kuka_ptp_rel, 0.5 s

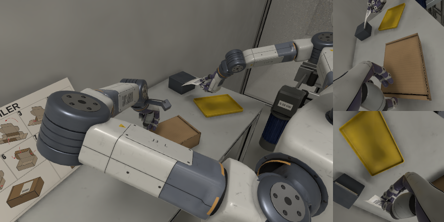R joints 115 57 -122 110 -112 55 62, 626 -296 169, 95 0 -32, -32 0 -95, 0, tips 15 39 124, 24 49 125, 6 52 125, -10 42 57, -22 42 51. L joints 111 36 -120 100 112 -40 -13, 543 87 122, -5 9 -99, -41 90 10, 30, tips 15 -25 125, 24 -69 126, 6 -69 126, -10 -40 66, -22 -39 60. Torso joints 686. Base. Camera 32 507 675, 59 -57 -57, -66 -75 7

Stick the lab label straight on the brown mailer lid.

R: PTP_REL {A1 -0.89, A2 -13.92, A3 3.67, A4 7.90, A5 -2.07, A6 9.66, A7 22.45}
R: GRIP(0.4)
L: GRIP(29.2)
